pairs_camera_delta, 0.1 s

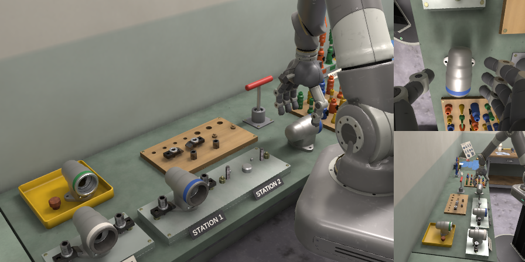R 320 -58 1301, 4 86 50, -56 -39 73, 88, tips 0 -59 176, 30 52 178, 0 52 178, -30 52 178. Camera 1567, -5 -86 -50

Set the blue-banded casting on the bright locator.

position x=+10 y=-6 z=+7 rotation rx=+0.0 ry=+0.4 rz=+0.2 grip=-4 thumb thumb_x=+0 thumb_y=+3 thumb_z=+0 index index_x=+0 index_y=-2 index_z=+0 middle middle_x=+0 middle_y=-1 middle_z=+0 ring ring_x=+0 ring_y=-2 ring_z=+0
